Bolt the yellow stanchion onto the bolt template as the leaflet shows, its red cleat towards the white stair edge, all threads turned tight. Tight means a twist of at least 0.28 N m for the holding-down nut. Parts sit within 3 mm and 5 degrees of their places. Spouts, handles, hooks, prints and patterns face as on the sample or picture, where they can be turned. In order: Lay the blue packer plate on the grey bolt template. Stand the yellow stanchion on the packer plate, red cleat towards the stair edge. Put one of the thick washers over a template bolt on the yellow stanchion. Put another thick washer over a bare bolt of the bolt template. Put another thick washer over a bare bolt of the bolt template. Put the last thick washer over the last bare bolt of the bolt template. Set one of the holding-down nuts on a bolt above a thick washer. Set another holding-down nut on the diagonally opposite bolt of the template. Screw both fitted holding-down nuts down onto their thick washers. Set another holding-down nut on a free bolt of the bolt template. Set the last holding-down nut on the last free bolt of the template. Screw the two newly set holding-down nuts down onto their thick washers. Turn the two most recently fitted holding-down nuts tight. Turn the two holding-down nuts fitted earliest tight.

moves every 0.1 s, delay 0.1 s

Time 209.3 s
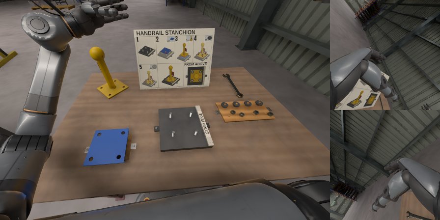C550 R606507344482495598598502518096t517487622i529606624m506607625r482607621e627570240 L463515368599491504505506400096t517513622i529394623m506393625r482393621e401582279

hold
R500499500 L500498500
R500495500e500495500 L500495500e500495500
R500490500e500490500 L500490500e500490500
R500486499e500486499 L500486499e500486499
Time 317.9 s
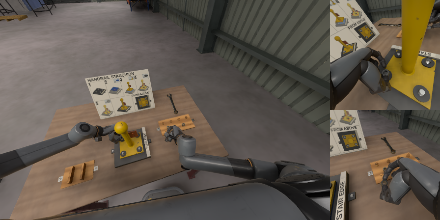C550 R499653324445583510534511593006t516529608i525558610m506545564r487542557e600606266 L435657325533593482461497408012t517474608i526434609m506456575r487460566e377568244

R450494466501491490500e456524513
R453496469500492488500e451522514
R456497475500494487500e448518514
R465500485500496490500e456511511
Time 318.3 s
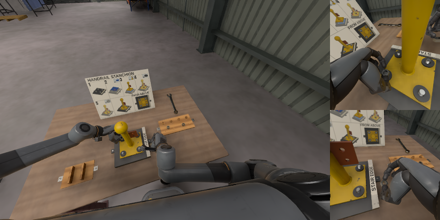C550 R479651310457590506524505597006t516529608i525558610m506545564r487542557e580615271 L435657325533593482461497408012t517474608i526434609m506456575r487460566e377568244

R475503496e471506507
R486504502e485503504
hold
L501499500
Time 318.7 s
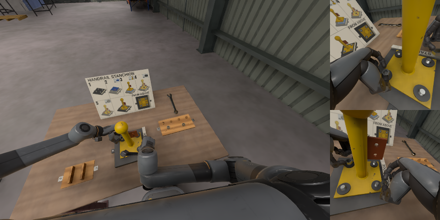C550 R469652308463593505522503597006t516529608i525558610m506545564r487542557e571617273 L435657325533593482461497408012t517474608i526434609m506456575r487460566e377568244

hold
hold
R494501501
R487503503
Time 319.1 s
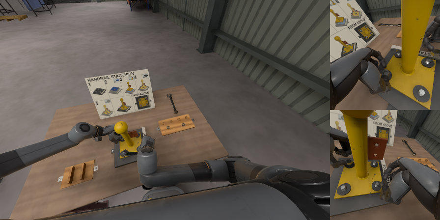C550 R469652308463593505522504597006t516529608i525558610m506545564r487542557e571617273 L435657325533593482461497408012t517474608i526434609m506456575r487460566e377568244

R487505504
R492507502
R497505500
R500502500
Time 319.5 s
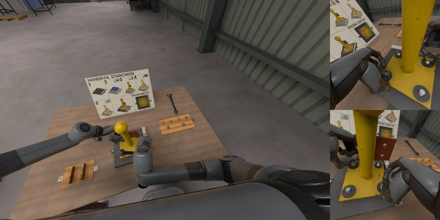C550 R465654309463593505522504597006t516529608i525558610m506545564r487542557e567618273 L436657325533593482461497408012t517474608i526434609m506456575r487460566e377568244

hold
hold
hold
R500501500t502506498i499492495r500501499
R500503500
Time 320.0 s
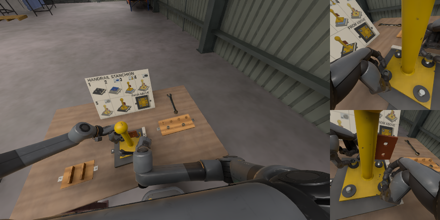C550 R465655309462593505522504597006t516529608i525558610m506545564r487542557e567618274 L435657325533593482461497408012t517474608i526434609m506456575r487460566e377568244

R500505500
R500505499
R500500500
hold
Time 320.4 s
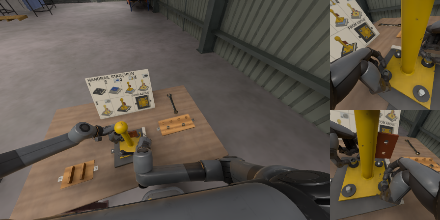C550 R465656310462592505522503597006t517529608i525558609m506545564r486543556e567618273 L435657325533593482461497408012t517474608i526434609m506456575r487460566e376568244

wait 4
Rt502505498i500494497
Rt501502499i500498499
Rt500499500i500501500
R500500500t500498500
Rt500497500i500502500
Rt500497500i500503500
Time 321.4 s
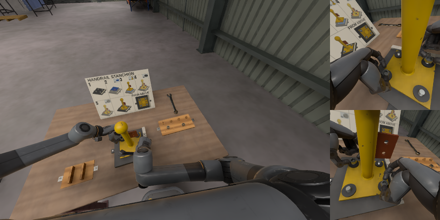C550 R465656309463593505522504597008t517527608i525559609m506545564r486543556e567618273 L435657325533593482461497408012t517474608i526434609m506456575r487460566e377568244

Rt500496500i501507500m500500502r500499502
Rt500499500m500499505r500499505
Rt500501500m500500506
Rm500500506r500499505
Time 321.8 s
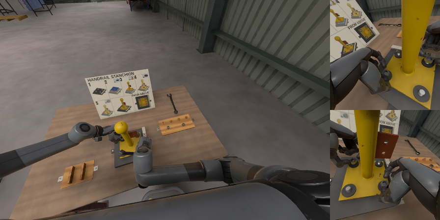C550 R465656309463593505522504597014t517525608i526565609m506544568r487542560e567618273 L435657325533593482461497408012t517474608i526434609m506456575r487460566e377568244

Rm500500506r500499505
Rt500501500m500499505r500499505
Rr500499504
hold
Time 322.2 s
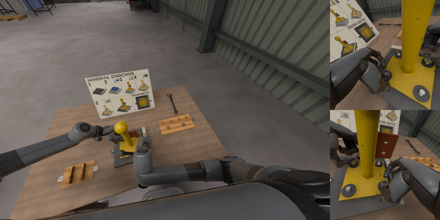C550 R465656309463593505522504597012t517526608i526566609m506543574r487541566e567618273 L435657325533593482461497408012t517474608i526434609m506456575r487460566e377568244

hold
R507502502500507500500 L492502499
R511505505500514500500 L487503497
R498504506500516500500 L498503491
R484502505500517499500t501502499 L513501488i500501499
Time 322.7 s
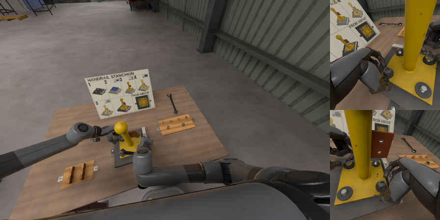C550 R467657310463592509534504594014t516524609i526566609m506543574r487540566e563620270 L432657324533593483461497408012t517474608i526432610m506456575r487460566e376568242

R482501497500516499500t502503498 L519502497
R489501488500514500500t503504498e474503490 L513502511i499505498
R505501484500509500500t501502499 L500500518
R519499489t500500501 L486499515i500501500
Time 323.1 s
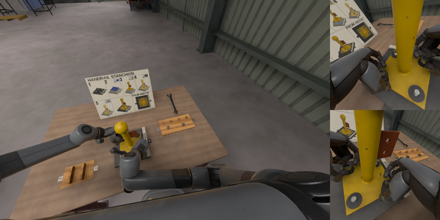C550 R462657307466593517554504584011t517527607i526566610m506543574r487540566e554621265 L439658325534592482461496408013t517475608i526434608m506456575r487460566e378568245

R521500501t500499501 L482498505t499496499i500499501
R512500514i500496498 L488500491
R495500518i500499499 L501501483
R481500511 L513501484
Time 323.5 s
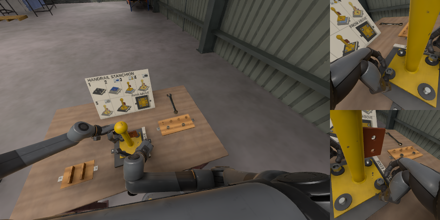C550 R468657310467593517555504584013t516525608i526566609m506543574r487540566e557622266 L432658325533593482461497408011t517473608i526434609m506456575r487460566e376568242

R479500500t504502499 L518501496t500501500i500502499
R488501489t504503498e490500499 L514502511
R505501485 L500500519i500502499
R520500489t500501500 L486499515
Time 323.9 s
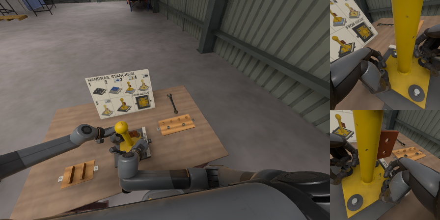C550 R462657307467593518555504584012t518527607i526566609m506543574r487540566e554621266 L439658325534592482461496408013t518475608i526434609m506456575r487460566e378569245

R521500501 L481498504t498497499i500501500
R511500513t499500501 L487499492i500499500
R494500518 L501501484i500499500
R481501512 L514501485
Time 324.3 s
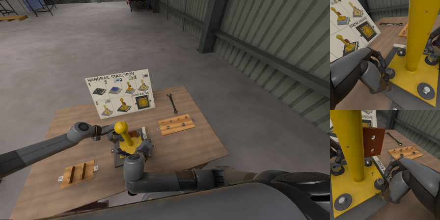C550 R468657310467593517554504584013t516525608i526566609m506543574r487540566e557621266 L432658325533593483461497408011t517473608i526434609m506456575r487460566e376568242

R480500500 L518502496
R489500489t504503498e490500499 L513502511i500504499
R505500484t502502499 L500500518i500502500
R519500489t500500499 L486499515i500501500
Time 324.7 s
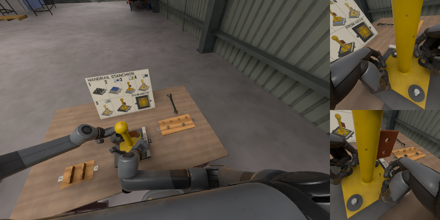C550 R462657308467593518555504584011t517527608i526566609m506543574r487540566e554621266 L439658325534592482461496408013t517475608i526434609m506456575r487460566e378569246

R521501501 L481498505
R511501513 L487499492i500499500
R494501518 L501501484
R481500512 L514502485
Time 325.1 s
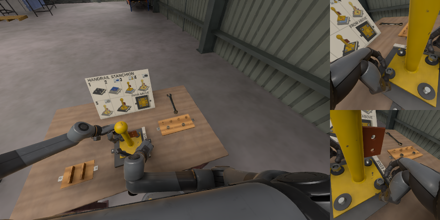C550 R468658309467593517554504584012t515526607i526566609m506543574r487540566e557621266 L432658324533593483461497408011t517473608i526434609m506456575r487460566e376568242

R480499501t505501500 L518502496
R488500490t505502500e490500499 L513502511i500503499
R505501485 L500500519i500502500
R519500489t500501500 L486499515i500501500
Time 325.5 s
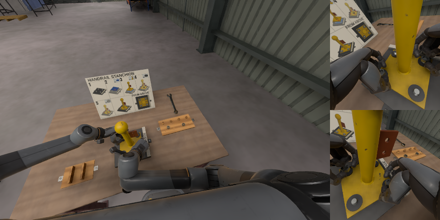C550 R462657308467593518555504584012t518527607i526566609m506543574r487540566e554621266 L439658325534592482461496408013t517475608i526434609m506456575r487460566e378569246

R521501501t499500500 L481498504
R511501513 L486499492
R494500517 L501502484
R480500511 L514501485
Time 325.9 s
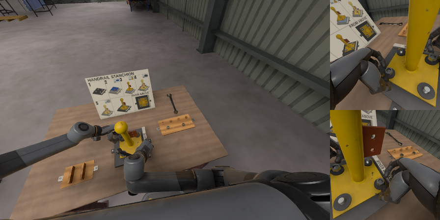C550 R468658309467593517554504584013t516526608i526566609m506543574r487540566e557621266 L432658325533593483461497408011t517473608i526434609m506456575r487460566e376568242

R480500501 L519501496
R489500489t504503499e491500499 L514501511
R505500484 L500500518
R519500489t500501500 L486500515
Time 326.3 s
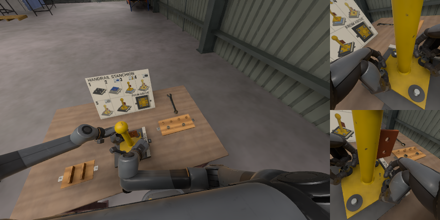C550 R462658307467593518554504584012t518527608i526566609m506543574r487540566e554621266 L439658325534592482461496408012t517475608i526434609m506456575r487460566e378568246

R521501501 L481499505
R511501514 L486499493
R494501518t500499500 L500501484
R481500511 L514501485
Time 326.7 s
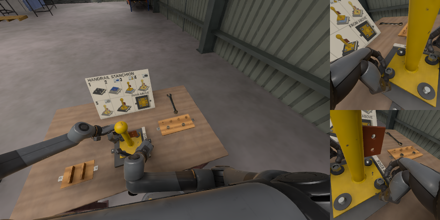C550 R468658310467593517554504584013t515526608i526566609m506543574r487540566e557621266 L432658325533593483461497408011t517473608i526434609m506456575r487460566e376568242

R480500500 L519502496
R489500489t504502499e490500499 L513501510
R505500485 L499500518
R518500488t500501500 L487500517
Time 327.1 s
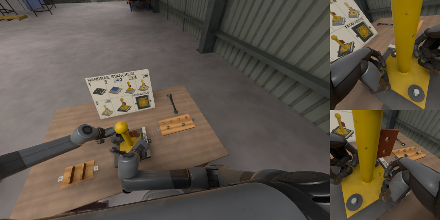C550 R462658307467593518555504584012t518526608i526566609m506543574r487540566e554621266 L438658325534593482461497408012t518474608i526434609m506456575r487460566e378568246

R517501492 L487498513
R507501496t499500500 L495499508
Ri500497499 Lt500496497
hold
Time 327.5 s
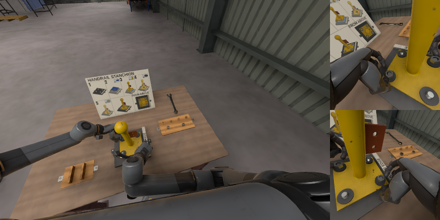C550 R467658305467593518555504584012t517527608i526567609m506543574r487540566e558622265 L434659328533593482461497408013t516475609i526434609m506456575r487460566e378570246

R500500501 L499499499
R504500508i500498500 L494500492t501497498
R505500517 L491501484
R494500517i500500501 L502500481t501499500
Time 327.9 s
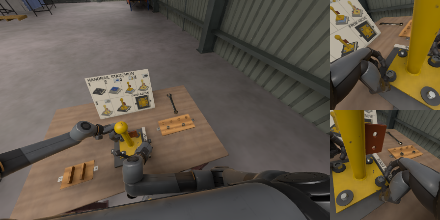C550 R468658308467593518555504584011t517527608i526565609m506543574r487540566e558621266 L433659326533593483461497408010t517472607i526434609m506456575r487460566e377569243

R481500511i500501500 L515501484t501501501
R480500501t504501500e481498505 L519502497t500502501
R489501490t504502499 L514502511
R505501484 L500501518
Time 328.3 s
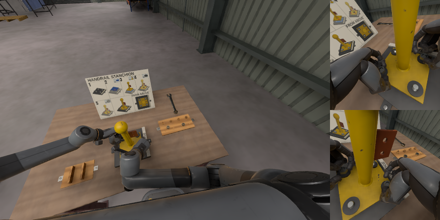C550 R462658310467593518555503584012t517526608i526566609m506543574r487540566e553621267 L438659324534593483461497408011t517473607i526434609m506457574r487460566e377568246

R519500488 L486500514
R521500501 L481499505
R511500514 L486500493t497497499
R494500518 L500502484t499499500
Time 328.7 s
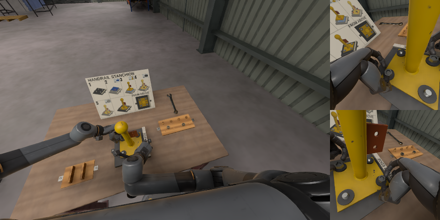C550 R468658308467593518555504584011t518527608i526566609m506543574r487540566e558622266 L433659326533593483461497408012t517474608i526434609m506456575r487460566e376569244

R480500511 L514501485
R480500501e481498505 L519501496t501500500e501501505
R489500489 L514501511e504506512
R505500485 L500500518
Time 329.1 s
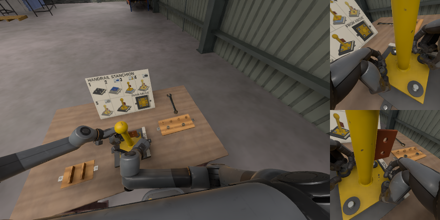C550 R462658310467593518555503584012t517526608i526566609m506543574r487540566e553621268 L438659324534593483461497408011t517473608i526434609m506457574r487460566e378569245

R519500489 L487500515
R521501501 L481499505
R511501513 L485500493t496496498
R494500518 L500501484t498498499
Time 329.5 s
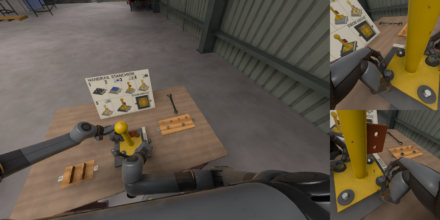C550 R467658308467593518555504584011t518527608i526566609m506543574r487540566e558621267 L433659327533593483461497408012t518474608i526434609m506456575r487460566e377569244

R481500512t499500500 L514501485t500499500
R480500501t503501500 L519501496t501500500
R489500489t503502499e490500499 L514501510
R506500484 L500500518
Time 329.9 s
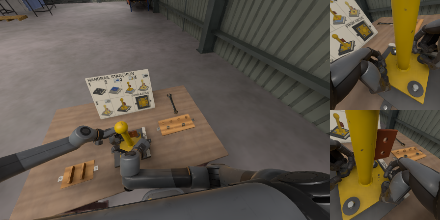C550 R462658310467593518555504584012t517526608i526566609m506543574r487540566e553621267 L438659323534593483461497408011t517473607i526434609m506456575r487460566e377569245

R519500490 L486500516
R521501501 L480499505t498498500
R511500514 L485500493t496496499
R494500518 L500501485
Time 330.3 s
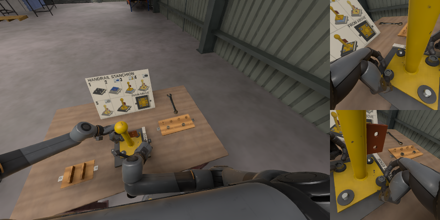C550 R468658308467593518555504584012t518527607i526566609m506543574r487540566e558621267 L433659327533593483461497408012t518474608i526434609m506456575r487460566e377569244

R480500512 L514501486t500499500
R480500501e481498505 L519501495
R489500489 L514501510
R505501484 L500500518t500501500
